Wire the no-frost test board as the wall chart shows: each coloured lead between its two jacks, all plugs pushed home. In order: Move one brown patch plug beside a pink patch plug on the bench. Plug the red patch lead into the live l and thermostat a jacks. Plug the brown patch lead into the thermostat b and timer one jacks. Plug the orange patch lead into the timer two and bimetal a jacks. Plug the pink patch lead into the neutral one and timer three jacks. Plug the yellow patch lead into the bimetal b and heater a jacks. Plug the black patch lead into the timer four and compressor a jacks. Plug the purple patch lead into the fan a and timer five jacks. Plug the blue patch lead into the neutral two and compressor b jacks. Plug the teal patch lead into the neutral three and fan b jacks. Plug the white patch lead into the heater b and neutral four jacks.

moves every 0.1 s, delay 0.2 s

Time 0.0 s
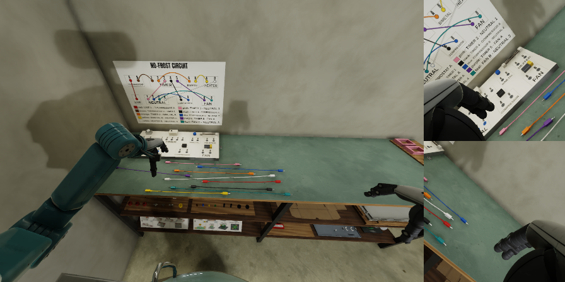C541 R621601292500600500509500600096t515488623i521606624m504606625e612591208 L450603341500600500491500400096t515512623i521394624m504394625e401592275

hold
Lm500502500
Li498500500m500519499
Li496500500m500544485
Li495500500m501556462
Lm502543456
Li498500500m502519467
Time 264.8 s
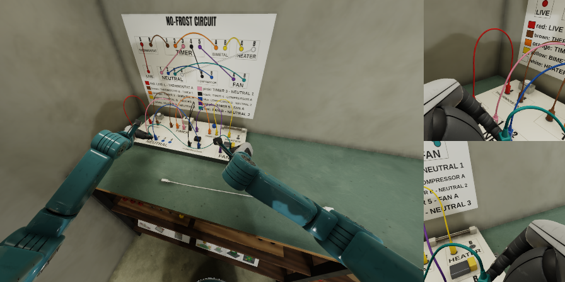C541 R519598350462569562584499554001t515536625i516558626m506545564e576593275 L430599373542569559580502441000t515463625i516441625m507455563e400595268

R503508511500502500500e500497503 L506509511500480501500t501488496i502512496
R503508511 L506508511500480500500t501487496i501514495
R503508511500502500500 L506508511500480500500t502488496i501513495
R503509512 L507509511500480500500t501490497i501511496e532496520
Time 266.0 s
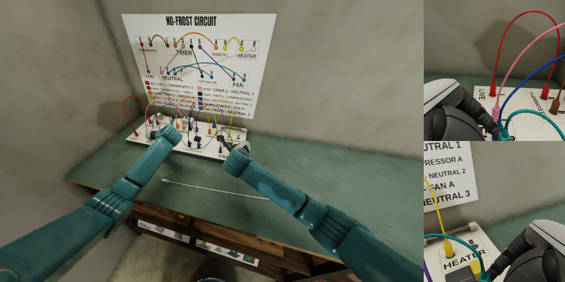C541 R523611366464569563587499550000t515536625i516559626m506545564e574592277 L436611389499569572600502500000t515464624i516441626m507455563e433593289

Rt501508498
Ri501492498 Lm500500501
R500500499
R500499498 L499500499
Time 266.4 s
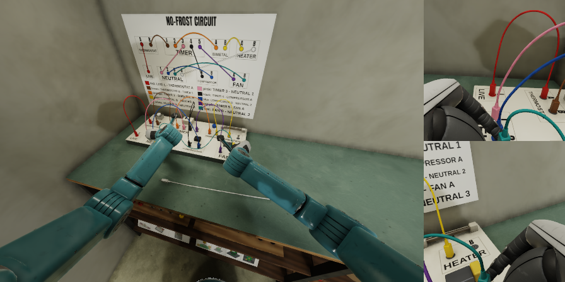C541 R524610366464569563587499550001t515536625i516558626m506545564e574592277 L436611389499569572600502499001t515464624i516441626m506455563e433593289

hold
hold
hold
R500502500 L500503500
R500505500 L500505501
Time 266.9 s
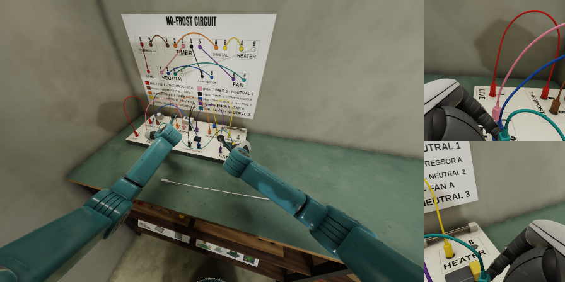C541 R524610365464569563587499550000t515537625i516559627m506545564e574592277 L436611389499569573600502499000t515464624i516441626m506455564e433593289

R500506500 L500507501
R500507500 L501507501
R500507500 L501507500500500501500
R500507500 L501507499501500501500
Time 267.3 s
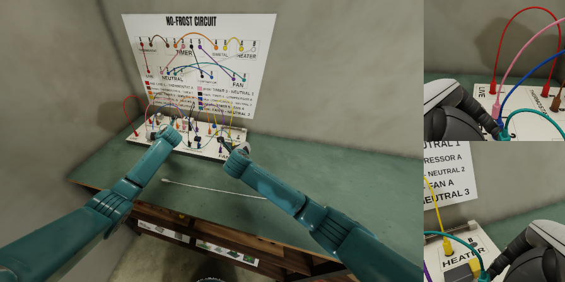C541 R524612365464569563587499550000t515537625i516559627m506545564e574592277 L436613389499569573600502499000t515464624i516441626m506455564e433593289

hold
hold
Rt501509497i501489497 Lt500492497i501508497
Rt501511496i501488496 Lt501490497i502510497m500500499
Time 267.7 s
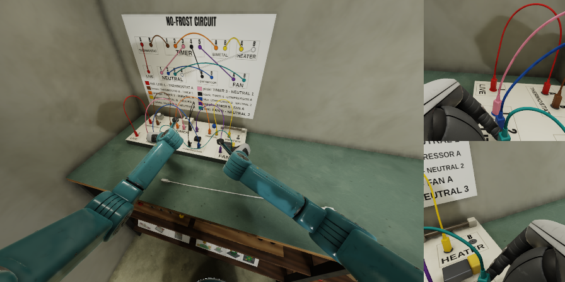C541 R524614366464569563587499550000t516537625i516559627m506545564e574593276 L436614389499568573600503500000t516464624i516441626m506455564e434594288

Rt501512496i501487496 Lt501489496i502511496
Rt502520492i503479492 Lt501481493i503518493
R499502500499500499500t503529486i506470485 L500502500500500501500t503472488i505528487m500500501
R499503500t504532484i507467483 L500503500t504469486i506530485m501500500
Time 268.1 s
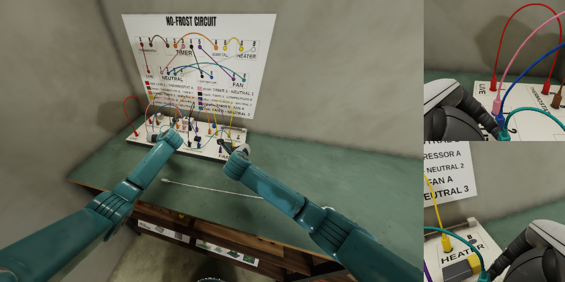C541 R524614366464569563587499550000t516537624i516559626m506545564e574593276 L436615389499568573600503499000t516463624i516441625m506455563e434594288

R499504500m500500499 L500505500
R499506500 L500506501500500500500i506530484m500500499
R499508500i507467483 L500508501t503470485
R498510500 L500510500
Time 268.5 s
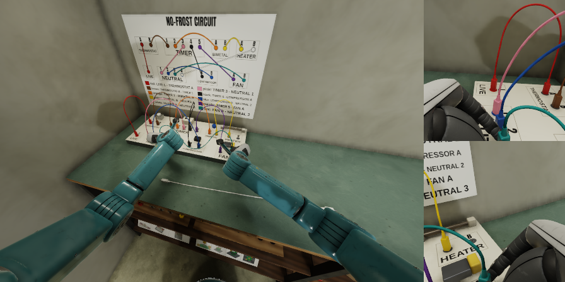C541 R524614366465569563587498550000t516538624i516558626m506545563e573593277 L436615389498568574600504500000t516462624i516442625m507455563e434594288

R498511500 L500511500
R499514500 L500514500
R499517501 L500517501499500500500
R499518501 L500517501
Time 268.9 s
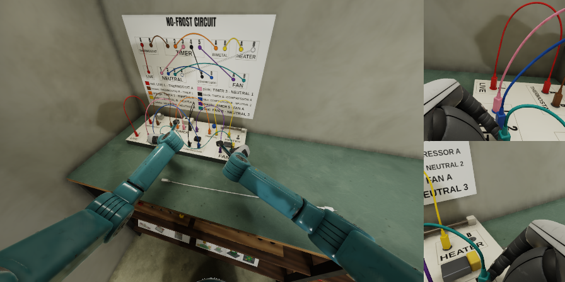C541 R523616366465568564587498550000t517538624i516558626m506545563e573594276 L436616390498567574600504500000t517462624i516442625m506455563e434595288

L500516501
hold
hold
hold
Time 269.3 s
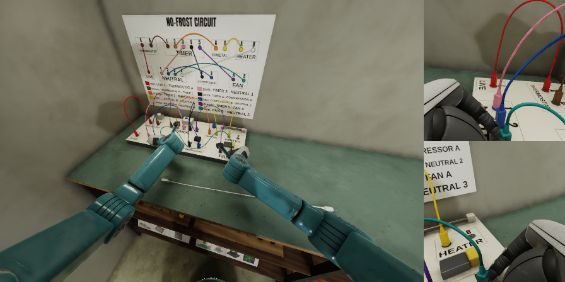C541 R523618366465568564587497550000t520539624i516558626m506545563e573594276 L436618390498566575600504499000t518462624i517442625m506455563e434595288

R499505500499500500500e502499501 L499506500499500500500
R500501499500500500500t499523490i505473488 L499501499500500500500t501477490i504524489
R500500499t500508497i502490497 L499500499t500492497i501508497
Rt501500500i500501500 Lt501500500i500499500
Rt500499500 Lt501501500i501499500
Rt500499500i499502500 Lt500501500i500498500
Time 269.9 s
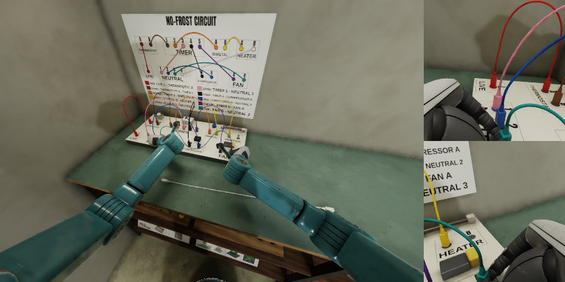C541 R524617365465568565587497550000t520538624i516558626m506545563e574594275 L436617389498566575600505499000t518462624i516441625m506455563e434595286

Rt500498499 Lt500501500i500498500
Rt499495500i499505499m500500502 Lt499506500i500494500m500500502
Rt497490500i500508498m500501504 Lt497509500i499494500
Rt496492501i500506499m500499505 Li499496500m500501507
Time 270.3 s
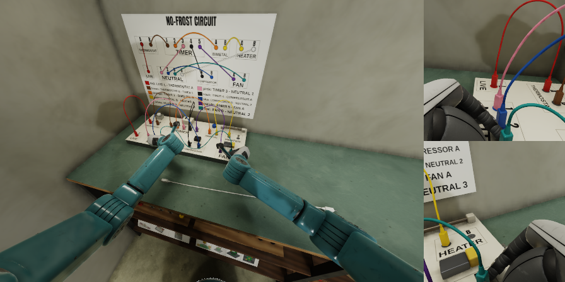C541 R524617365465568564587497550003t520535624i515561627m506545563e574594275 L436618389498566575600504499003t519465624i516438625m506455563e434595286

Ri500503500m500498507 Lm500500506
R500500500 Lt498501500m500500504
Rt499500500i500499500m500501503 Lt499500500m500500502
Rm500500502 Lm500500502
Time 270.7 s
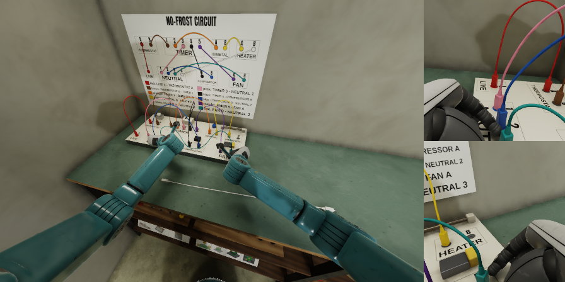C541 R524617365465568564587497550014t516527625i515568626m507544570e574594275 L436618389498566575600504499014t516473624i516433625m506456569e434595286

Rt499500500m500500502
Rm500499503 Lm500500502
Lm500500502
R501496497 L500496496
R504488491 L499489489m500500502
R505481485499500500500 L498482483499500499500
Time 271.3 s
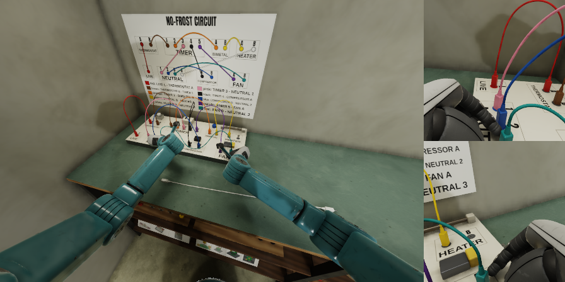C541 R524617365465568564587497550014t515526625i515567625m507543574e574594275 L436618389498566575600504499013t515473624i515433625m507456572e434595286

R503478482497500500500 L497477481496500497500e488502495
R499478482496500500500 L495477481494503496500
R496480481 L492480480495508497500
R495484481499499500500e503498501 L492484481498514499500
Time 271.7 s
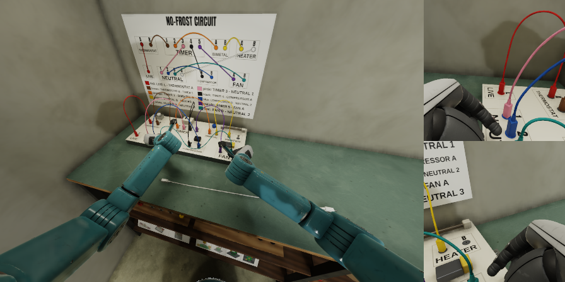C541 R525611360465569563587498550014t515526625i515567625m507543574e577594274 L435611383499568574600502499013t515473624i515433625m507456574e430597284

R496488484 L493487484500518500500
R497491488500498500500 L494490488500520500500
R496492489 L493492490500520500500
R497492489500499500500 L494492490500521500500e464494482
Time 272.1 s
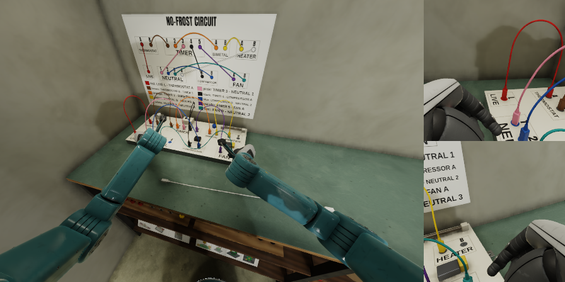C541 R524604352464571561586499551014t515526625i515567625m507543574e578593274 L433604375513571570598500482013t515473624i515433625m507456574e419599278

R497492489500498500500 L494492489500521500500
R497492489 L494491489500520500500
R497492489 L494492490500520500500
R497492488500499500500 L494492490500521500500
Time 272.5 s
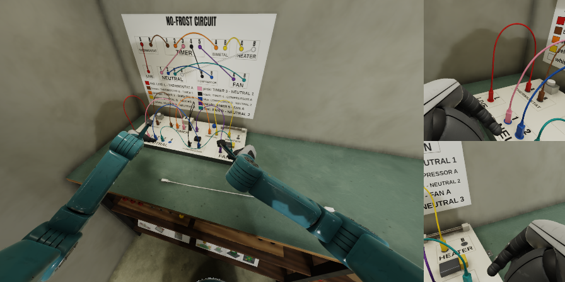C541 R522600347463570560585499553014t515526625i515567625m507543574e579594274 L431601370533571563589500454013t515473624i515433625m507456574e405597270

R496493488500498500500 L494493490500521500500
R497494488499498500500 L494494490500520500500
R497496487499498500500 L494497489500520499500
R496498487500498500500e502500498 L494499489499520499500
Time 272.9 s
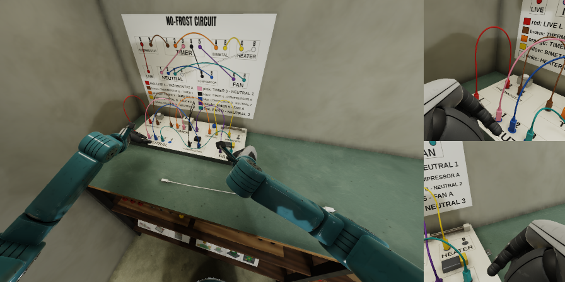C541 R521597342462570560584499555014t515526625i515567625m507543574e578594273 L429597365549571551571500430013t515473624i515433625m507456574e392591263

R496500486e502501498 L494499488499521500500
R509500489498498497500e510498498 L500499492499517504500
R530501495494495491500e526492498 L510500497499511510500
R547499500491493486500e538485497 L519499502498507515500
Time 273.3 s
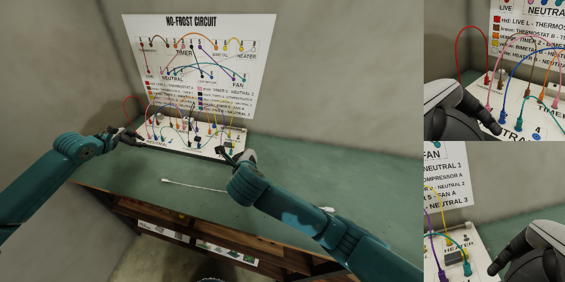C541 R519596337460571559582500557014t515526625i515567625m507543574e579595273 L428596360562571534548500412013t515473624i515433625m507456574e382582257

R552500501489493484500e541481496 L522500503497506518500
R550500501489493484500e539479494 L521500503498506519500
R548501501490493485500e537479492 L519501503498506519500
R548501501490493485500 L520501503498505518500
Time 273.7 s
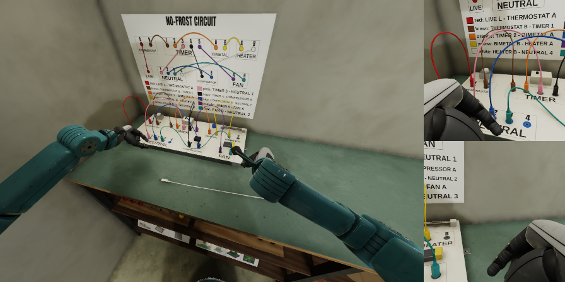C541 R535596335469583547577493564014t515526625i515567625m507543574e592590271 L433597360551583524536505407013t515473624i515433625m507456574e382579263

R547502501490493484500 L520502503498505518500
R545502501490493484500 L519502503498506518500
R543503500489493485500 L518504503497506518500
R541504501489494485500 L518504503498505518500
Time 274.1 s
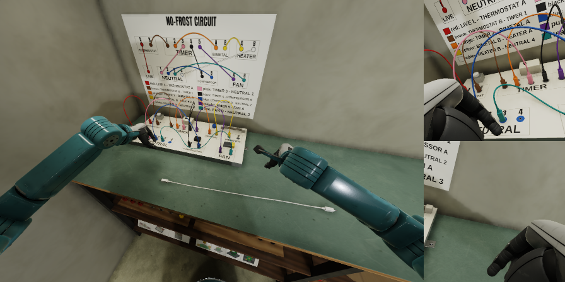C541 R556597335485594532568486572014t515526625i515567625m507543574e606581267 L440598361529594519526511404013t515473624i515433625m507456574e389579274

R540505501490494484500e519481492 L518505502498506518500
R538506501490493484500 L517505502498506518500
R537506500490493485500 L516506502498506519500
R535507500490493485500 L516507502498505519500
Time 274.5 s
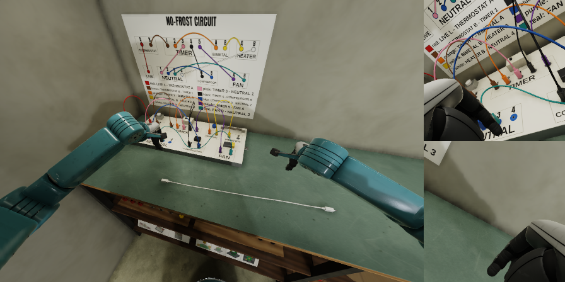C541 R574599334504599517557484581014t515526625i515567625m507543574e615574264 L447600361505599514515513402013t515473624i515433625m507456574e397579283

R533507501490493485500 L515508502498505518500
R531508501490493484500 L515508502498506518500
R529509501490493484500 L514509501498506518500e520495515
R527510500490493484500 L513510501498505518500
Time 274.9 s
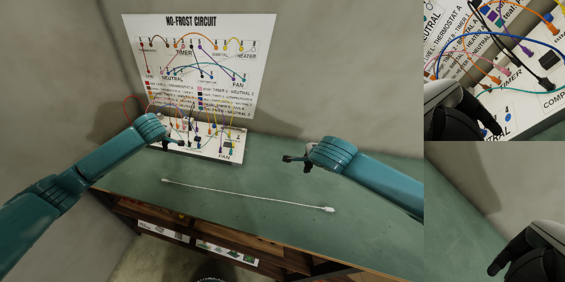C541 R590602334524597504545485588014t515526625i515567625m507543574e620568261 L452602362480597511504512401013t515473624i515433625m507456574e406578291

R524510500490493485500 L512510501498505518500
R521510501490493485500 L511511501497506518500
R518512501490493485500 L510511501497506518500
R515513500490493484500 L509512501498506518500
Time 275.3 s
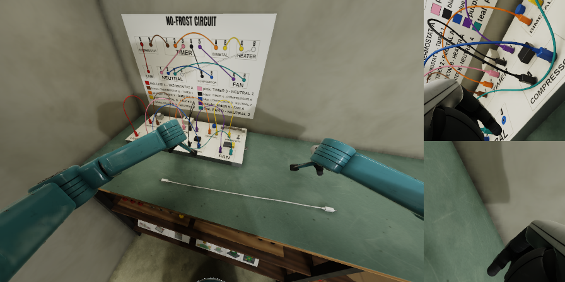C541 R602605334546589494532490594014t515526625i515567625m507543574e622566260 L457606363456589511493509401013t515473624i515433625m507456574e414577296

R514513500490493484500 L508513500498506518500
R510510500493495488500 L506510500499505514500
R505505500497497494500 L503505500499502507500
hold
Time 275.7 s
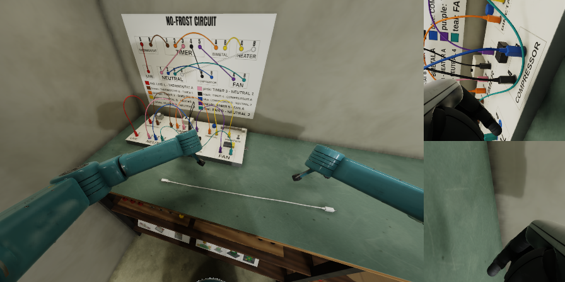C541 R610610334565575487521498598014t515526625i515567625m507543574e621567261 L460610363435575513483502401013t515473624i515433625m507456574e422576299

L499500500500500500500
hold
B498500500
B490502500
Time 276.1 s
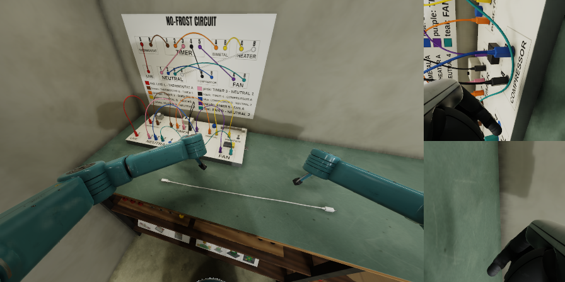C541 R611611334570571487519500598014t515526625i515567625m507543574e620567261 L460611363431571514481500402013t515473624i515433625m507456574e424576300

B476504500
B462506500
R499498497500500500500 B452508500
B449509500
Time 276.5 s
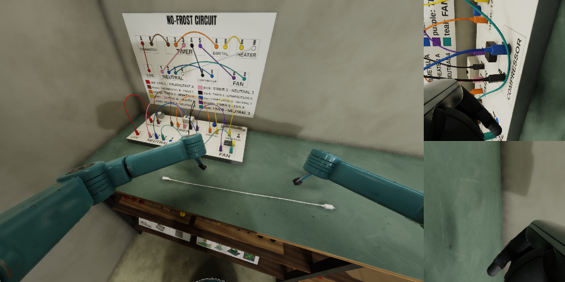C541 R611612333569571487519500598014t515526625i515567625m507543574e620567260 L460612363431571513481500402013t515473624i515433625m507456574e424576298

B454508501
R500500501 B466505501
B483503500
hold
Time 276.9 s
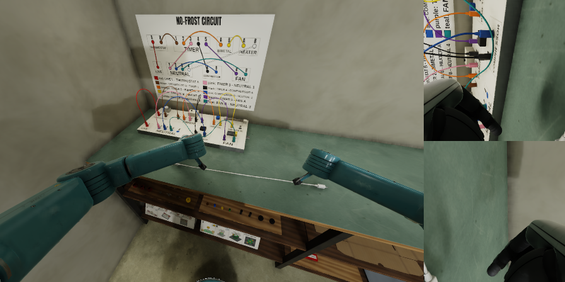C541 R611611334570571487519500598014t515526625i515567625m507543574e620567262 L460611363431571514481501402013t515473624i515433625m507456574e424577300

hold
hold
hold
hold
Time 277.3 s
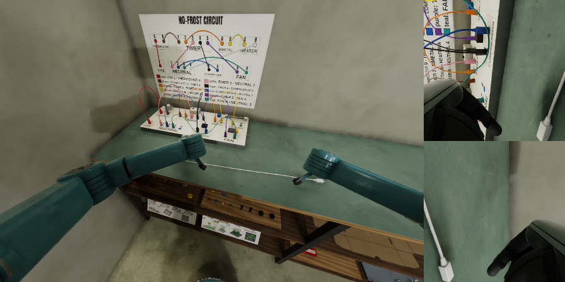C541 R611611334569571487519500598014t515526625i515567625m507543574e620567261 L460611363431571514481500402013t515473624i515433625m507456574e424576299

hold
R500502501t500502500 L500502500t500499500i500501500
R500513501t500504499i500497499 L501513499t500497499i500503499
R500525501t500508498i500493498m500500498 L501525499t500493498i500507498m500500498
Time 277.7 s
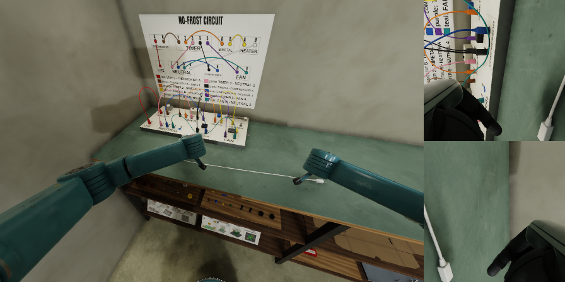C541 R611611334569571487519500598014t515526625i515567625m507543574e620567261 L460611363431571514481500402013t515473624i515433625m507456574e424576300

R499529501t500502500i500499500m499500500 L502529500t500498500i500502500m499500500
R499526501t500505499i500496499m500500499 L502525501500500500500t500495499i500505499m500500499
R500521501t500508498i501493498m500500497 L501521500t500492498i501508498m500500497
R500517501t500498501i500500501m500501501 L500517500t500502501i500498501m500500501
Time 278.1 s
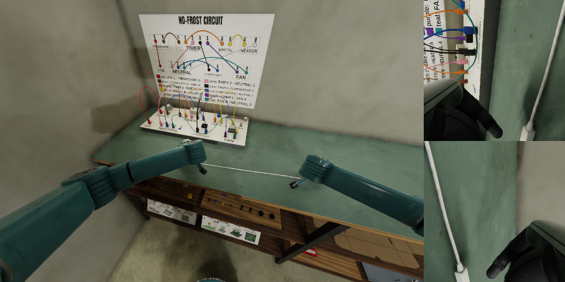C541 R611619334569571486519500598006t515532624i515563624m507543573e619570261 L461619363431571513481500402006t515469623i516438624m506456573e425580298

R500510500t500495501 L500511499
R500505499500501500500t500493502i499505502m500500502 Li499493502m500500502
Rm500500501 Lt500503501m500500501
Rt500502500i500498500 Lt501498500i500501500
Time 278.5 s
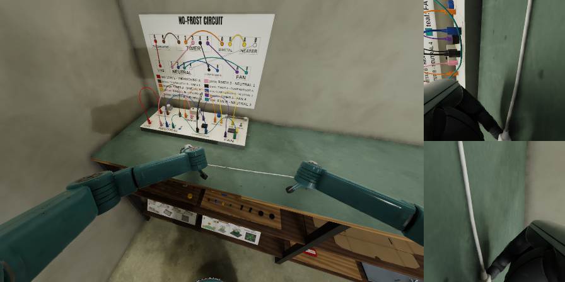C541 R611626335570571487519500598005t515532624i516562625m506544573e617573262 L461626363430571513481500402006t515468624i516439625m506456573e427582297

Rt501506500i501495500 Lt500495500i500504500
Rt501507500 Lt501494500
Rt501506500i501494500 Li501505500
Rt501506500i501493500 Lt501495500i501506500
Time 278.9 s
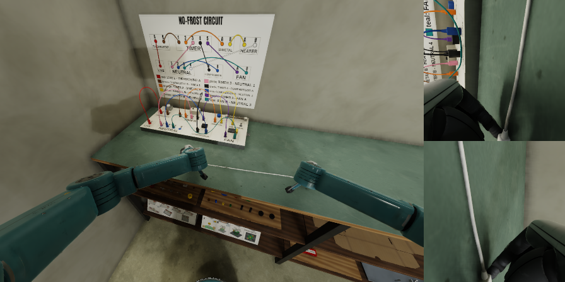C541 R611626335570571486520500598007t514532625i515562626m506544574e617574262 L461626363431571514481500402007t514469624i515437626m506456574e427582297

Rt500502500i501493500 Lt501495500i501507500
Rt501505498i501493497 Lt500499500i500504499
Rt501511496i502488495m500500497 Lt501494498i502508497m500500499
Rt502516494i503484493 Lt501489496i502513495m500500497
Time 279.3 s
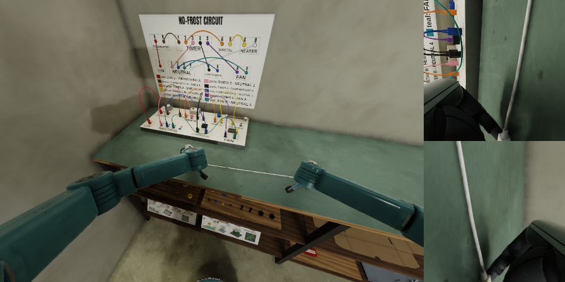C541 R611626335570571486520499598001t515536625i515560627m506544574e617574262 L461626363431571514481501402001t515464625i515440627m506456574e427582297

Rm500500497 Lt502485495i503517494
Rm500500497 Li503516494m500500497
Rm500500497 Li503517494m500500497
Ri503484494m500500497 Lm500500497
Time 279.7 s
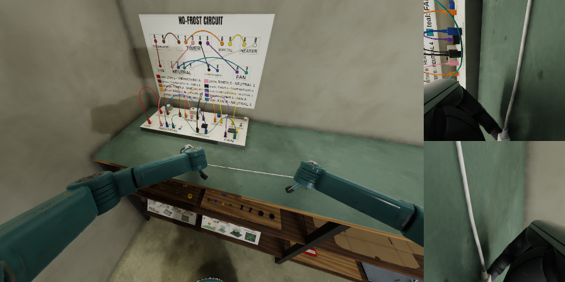C541 R611626335570571486520499598000t515537624i516559626m506544571e617574262 L461626363431571514481501402000t515463624i516441626m506456572e427582297

Lm500500497
Rm500500497
Lt502486495m500500497
R498495499500500505500 L498494500498499496500
R495482499502500512500m500500497 L496482500497499488500
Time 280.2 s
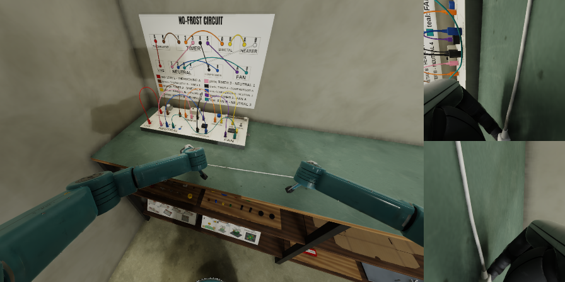C541 R611626335570570486520499598000t515538624i516559626m507544567e617574262 L461626363431571514481501402000t515463624i516441626m506456568e427582297

R491470500504501517500t501512496i502486495 L493470500497499482500t501488496i502514495m500500497
R486468500504502519500t501508498i501491497e513482493 L490468499496499480500t501492497i502509497e471487499
R481471500504503520500t501509497i501489496m500501498 L488471500496498480500t501490497i502511497m500499498
R478474500504503520500t501511497i502488496 L485474501497497480500t501488496i502512496m500499499
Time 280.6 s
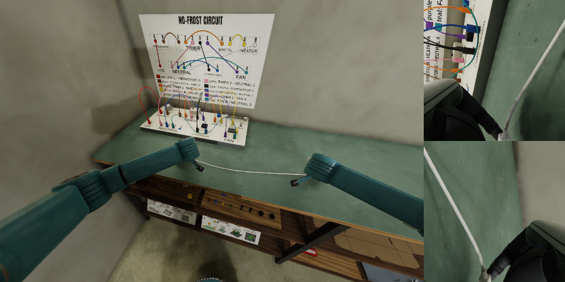C541 R608618335556582489520499598000t515537624i516559626m507544564e620570259 L460618363444582510482500402000t515463624i516442626m507456564e421581296

R474477500504504520500t501510497i501489497 L483477500497496481500t502487495i502514495
R470479500505505519500t501507498i501493498 L481479500497495481500t501488496i501512495
R467481500505506519500m500500501 L481481501497495481500t502487496i502513495
R465483499506506518500 L481484500498494481500t501491497i501509497
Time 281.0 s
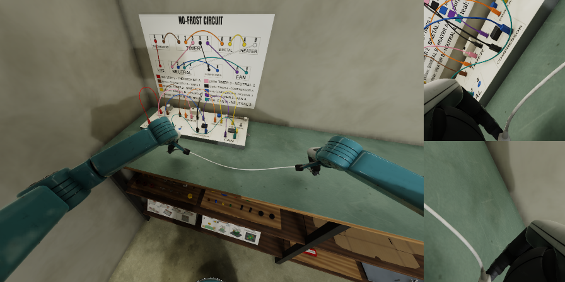C541 R599609335533594491525500597000t515537625i516559626m507545562e623566258 L455609363466594505486500401000t515464624i516442626m507455563e410577294

R463485499506507518500m500500502 L481486499498494481500t501493498i501507498
R462488499506507518500 L481487499499493481500m500500501
R461490499507508517500 L483489500500493481500
R461491499507509516500e490510508 L485491499500492482500
